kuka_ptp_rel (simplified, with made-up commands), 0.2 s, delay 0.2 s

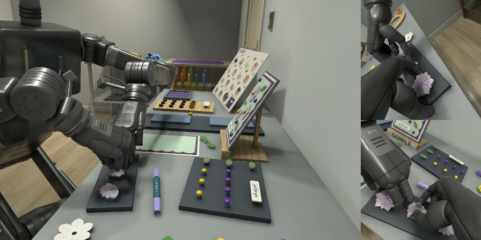R joints 79 45 -64 88 92 -63 5, 568 -148 43, -21 27 -94, 79 61 0, 3, tips 15 38 122, 15 69 126, 7 44 68, -10 41 61, -21 40 55. L joints 83 18 -75 91 71 -60 5, 523 -76 24, 3 -5 -100, -42 91 -6, 67, tips 15 -6 125, 23 -87 125, 6 -88 125, -10 -40 66, -22 -39 59. Torso joints 181. Base. Camera 956 -508 325, -50 80 -32, 84 54 3

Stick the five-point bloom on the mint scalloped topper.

R: PTP_REL {A1 0.08, A2 0.29, A3 0.10, A4 0.51, A5 0.03, A6 -0.15, A7 0.31}
R: GRIP(3.0)
L: PTP_REL {A1 0.00, A2 0.02, A3 0.00, A4 0.05, A5 -0.02, A6 0.00, A7 0.03}
L: GRIP(68.6)
